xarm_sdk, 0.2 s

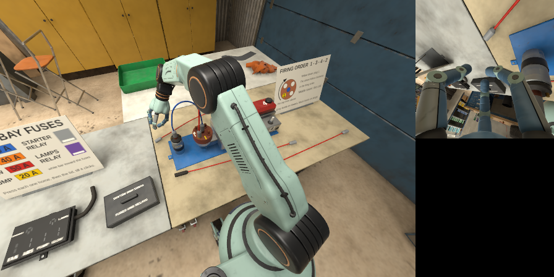R 555 275 161, -19 46 -87, -83 -55 -11, 27, tips 0 -36 147, 15 1 146, -11 7 146. Base. Head -20 55. Camera 38 185 697, 54 -20 -82, -34 -94 0
arm.set_servo_cartesian([555.2, 274.6, 161.5, -172.8, 29.0, -53.1])
arm.set_gripper_position(162)
arm.move_thumb(0.0, -35.7, 147.0)
arm.move_index(15.5, 1.0, 145.7)
arm.move_middle(-11.5, 6.9, 146.4)
base.move(0.0, 0.0, 0.0)
head.move(-20.0, 54.9)

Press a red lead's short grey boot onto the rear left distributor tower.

arm.set_servo_cartesian([561.6, 283.3, 112.6, -178.1, 31.4, -60.0])
arm.move_thumb(0.0, -36.0, 147.2)
arm.move_index(14.5, 1.0, 145.7)
arm.move_middle(-11.4, 7.1, 146.4)
base.move(-0.2, -0.1, 0.0)
